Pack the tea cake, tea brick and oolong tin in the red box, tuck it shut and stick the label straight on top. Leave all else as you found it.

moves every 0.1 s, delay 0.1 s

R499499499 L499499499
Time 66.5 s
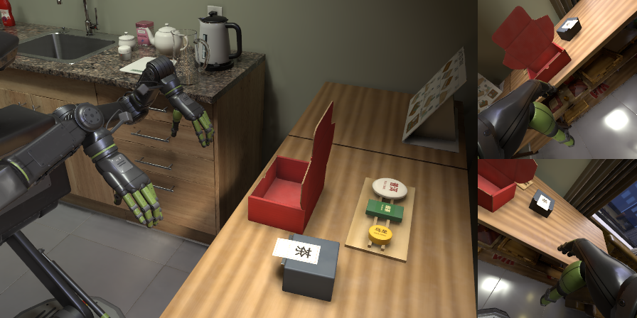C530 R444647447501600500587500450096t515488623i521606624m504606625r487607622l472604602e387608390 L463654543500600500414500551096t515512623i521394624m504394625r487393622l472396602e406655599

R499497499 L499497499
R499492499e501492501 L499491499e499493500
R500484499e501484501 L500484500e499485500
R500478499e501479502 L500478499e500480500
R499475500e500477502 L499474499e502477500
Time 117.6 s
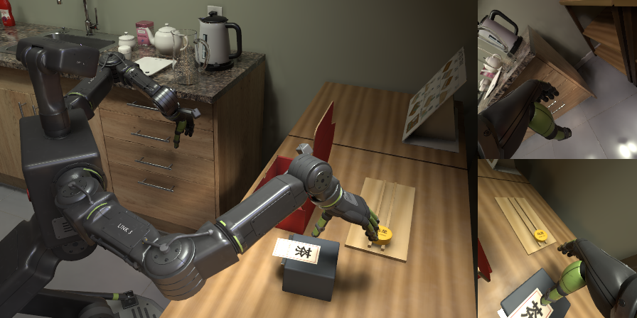C530 R563656441499598517599498516096t515491624i521604625m504605625r488604622l472603603e477632391 L451680590488599507462502408075t515498625i521408626m504408626r487407622l472406608e391623616

R532502523500503497500t500504501i500494501m500498500
R531500528500503497500t500511502i500491502m500497500r500495500l500496502
R530501531500503498500t500501500i500501499m500496500l500497501
R530501531500503498500t500501499i500505498r500495500l500497501
R528500529500502497500i500508497m500496499r500497500l500501500
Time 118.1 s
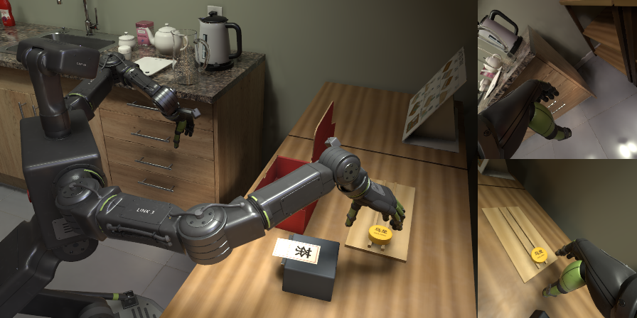C530 R579657454502598518599495512081t515500626i521592628m504600626r488599622l472598605e486629405 L451680590488599507462502408075t515498625i521408626m504408626r487407622l472406608e391624616

R523500525500502498500t500500499i500506498m500496500r500497500l500498501
R515499517500502498500i500505498
R508499510i500506498m500499500l500499501
Rt500511501i500503499m500497500l500499501
Rt500501500i501506498m500499500
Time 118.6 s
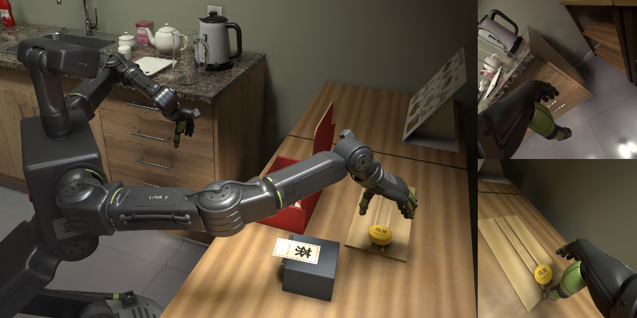C530 R589658464505598518599493509082t515499625i520595627m504596625r488595622l472597606e493628423 L451680590488599507462502408075t515498625i521408626m504408626r487407622l472406608e390624616

Rt500499500i501504498
R499499500m500501500
R500501501i500504498
R501505502i500504498
R502511503t500501500i500502499m500499500r500499500
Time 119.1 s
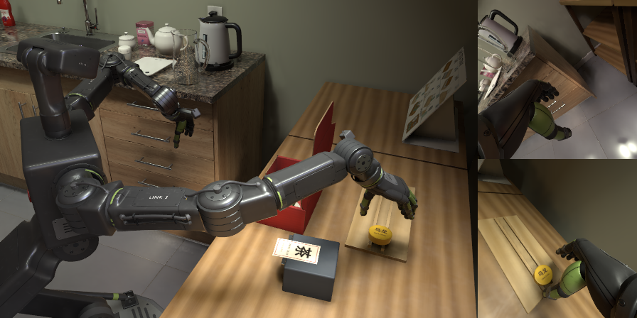C530 R589659464506598518599493509080t515499625i521595627m504595625r488595622l472596607e493629423 L451680590488599507462502408075t515498625i521408626m504408626r487407622l472406608e390624616

R504520504t500514501i500501500m500496500
R505525505t500501500i500500498m500499500l500499500
R504523504t500504500i500506499m500498500r500499500
R501521502501501500500t501514499i500497500m500495500
R500519501t500496499i500500499m500501500
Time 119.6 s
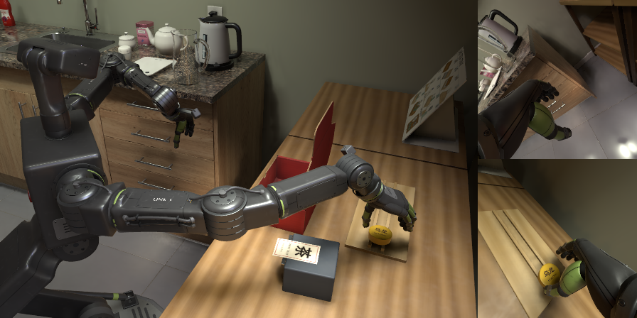C530 R591671467505598518599493509075t515505625i521598627m504593625r488594622l472594607e494634426 L451680590488599507462502408075t515498625i521408626m504408626r487407622l472406608e390624616

R499517500500500500500m500502500
R499514500l501498501
R499509500i500500499
Ri500499499
Rl500501500
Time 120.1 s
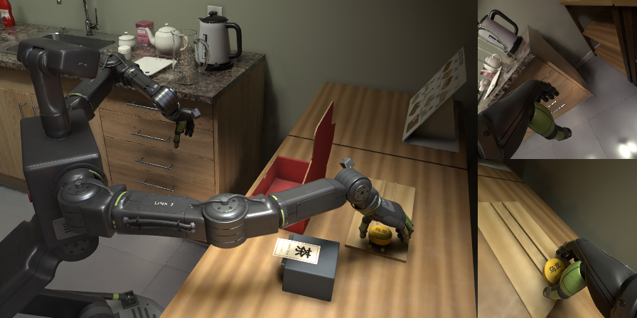C530 R592679467505598518599493509077t515501624i521593626m504593625r488594622l473593608e494638425 L451680590488599507462502408075t515498625i521408626m504408626r487407622l472406608e390624616

hold
hold
Rl500501500
hold
R498497500
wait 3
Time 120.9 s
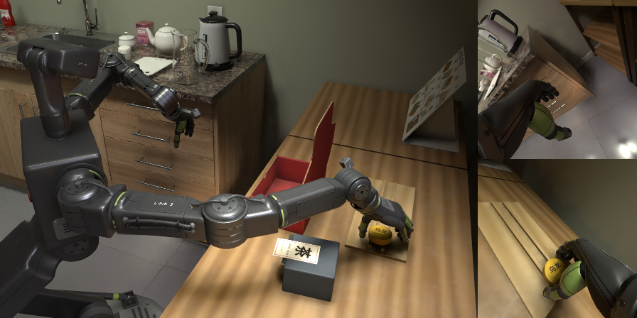C530 R591678467505598518599493509077t515501624i521593625m504593625r488594622l473594608e494638425 L451680590488599507462502408075t515498625i521408626m504408626r487407622l472406608e390624616

R498497500
R498496500t500506500i500493500m500494500r500494500l500494502
Rt500512500i500487500m500488500r500488500l500488502
Rt500512500i500487500m500488500r500488500l500488501
Rt500512500i500487500m500488500r500488500l500491499
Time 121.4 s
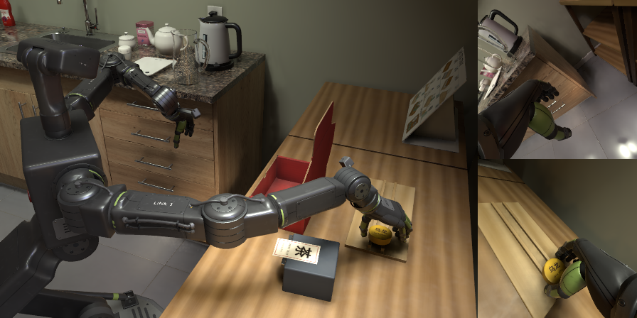C530 R591678467505598518599493509058t515510624i521582625m504583625r488584622l473582610e494637424 L451680590488599507462502408075t515498625i521408626m504408626r487407622l472406608e390624616

Rt500511500i500494500m500489500r500489500l500493499
Rt500498500i500501500m500498500r500495500l500496500
Rt501504500i500499500r500497500l500499500
Rt501510499i500495500
Rt501516498i500492499m500497499
Rt500514498
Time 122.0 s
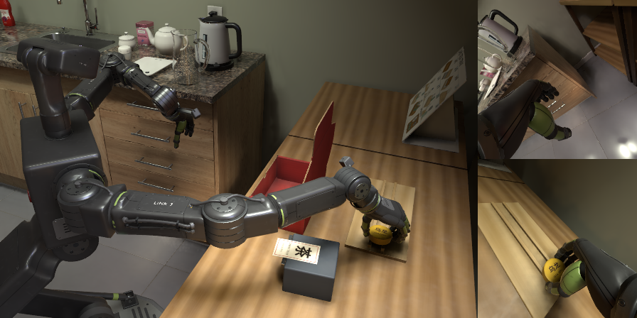C530 R591678467505598518599493509051t515513624i521579625m504580626r488575622l473577609e494637424 L451680590488599507462502408075t515498625i521408626m504408626r487407622l472406608e390624616

Rt500515498i500490499m500493499r500498500l500497500
hold
Rr500498500
R499497500i499490499
R499492500
R498484500
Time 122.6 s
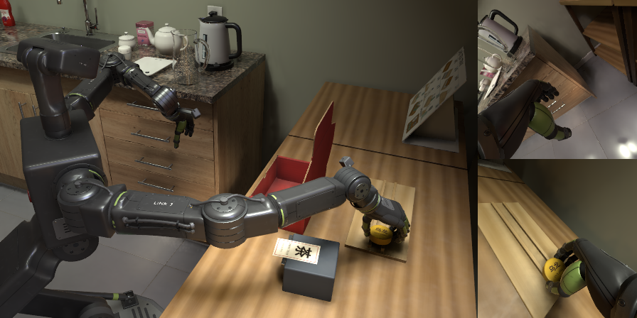C530 R591677467505598518599493509050t515514624i521579626m504580626r488573622l473574609e494637425 L451680590488599507462502408075t515498625i521408626m504408626r487407622l472406608e390624616

R496471498
R493460495
R484460487500499501500
R474468477500498501500
R467480468500497502500
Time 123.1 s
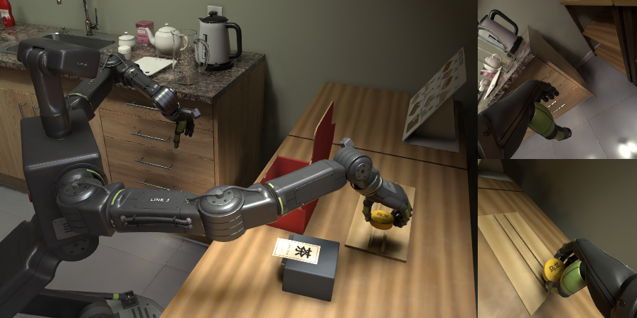C530 R588662464505598518599493509050t515514624i521579626m504580626r488572622l473574609e493631421 L451680590488599507462502408075t515498625i521408626m504408626r487407622l472406608e390624616

R462490464500497502500
R460495464500497502500
R459495467500497503500
R455495474500498503500
R451495483500500502500
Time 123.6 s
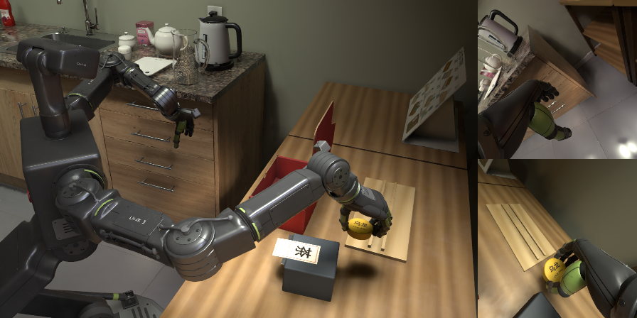C530 R568656445501598518599496514050t515514624i521579626m504580626r488572622l473574609e480631395 L451680590488599507462502408075t515498625i521408626m504408626r487407622l472406608e390624616

R448495494500507502500
R447496505500513502500
R448497515500514501500
R449498521500514501500
R450498524499515501500e497494498
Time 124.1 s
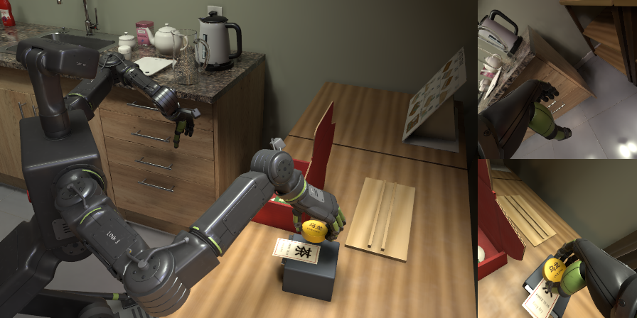C530 R538654444503598518600498496050t515514624i521579626m504580626r488572622l473574609e466635380 L451680590488599507462502408075t515498625i521408626m504408626r487407622l472406608e391624616

R453499527499515501500
R461499534500514501500
R470501543500513501500
R485502549499510501500
R498503553499508501500
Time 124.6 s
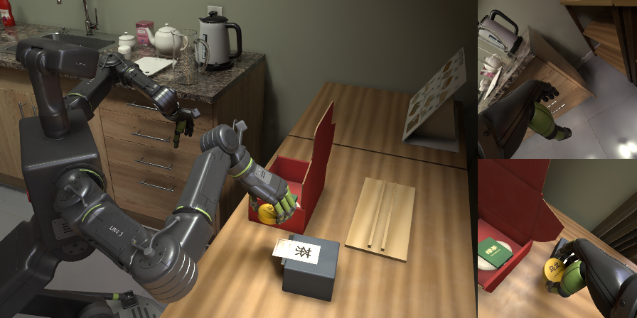C530 R519654459507598517596498472050t515514624i521579626m504580626r488572622l473574609e472629386 L450680590488599507462502408075t515498625i521408626m504408626r487407622l472406608e391624616

R507504552500506500500
R512503551500505500500e526487550
R516502549500504500500e521488550
R520501548500502498500
R523500546
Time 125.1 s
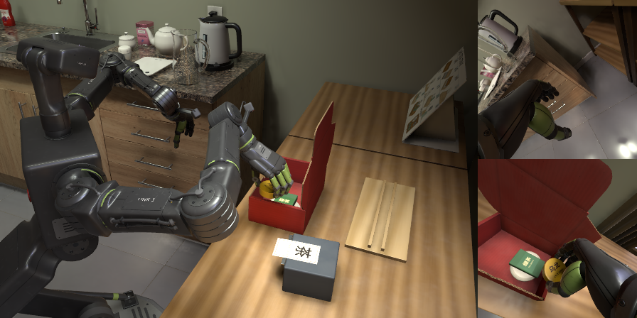C530 R523656488508599515592498461050t515514624i521579626m504580626r488572622l473574609e488621414 L451680590488599507462502408075t515498625i521408626m504408626r487407622l472406608e391623616

R525499545500500497500
R525499541499500497500
R523498535
R517498525500500498500
R510499515
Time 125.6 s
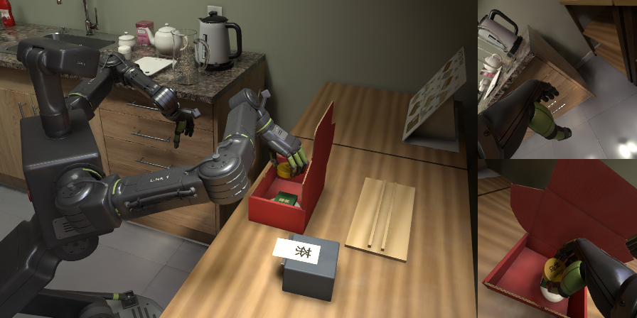C530 R536657512511598513592495461050t515514624i521579626m504580626r488572622l473574609e493620439 L451680591488599507462502408075t515498625i521408626m504408626r487407622l472406608e391623616

R505498506
R501498500
hold
R499499498500500499500
hold
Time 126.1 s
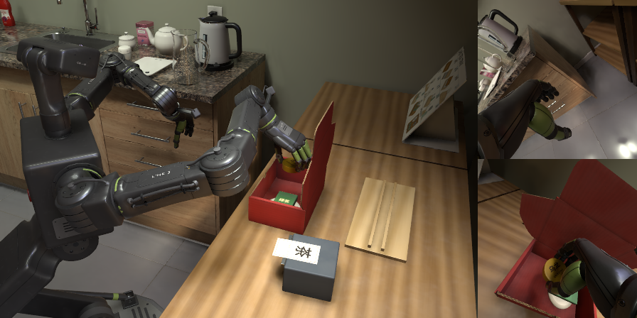C530 R538656516513598513592494461050t515514624i521579626m504580626r488572622l473574609e493620444 L451680590489599507462502408075t515498625i521408626m504408626r487407622l472406608e391623616

R500499500
R503502504500499500500
R505507508
R508517513500499500500
R509527516
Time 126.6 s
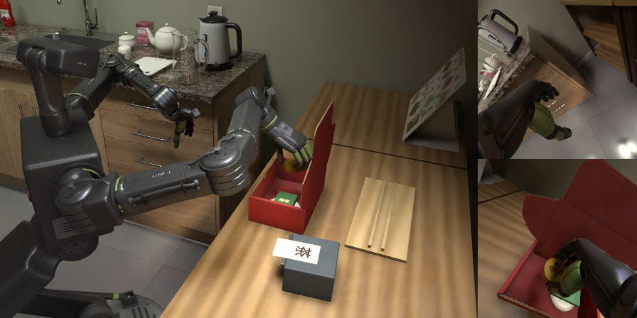C530 R540658518513598513592493461050t515514624i521579626m504580626r488572622l473574609e493621446 L451680591489599507462502408075t515498625i521408626m504408626r487407622l472406608e391623616

R506535510500499499500
R501538503
R499532498
R499523498501500500500
R499515499
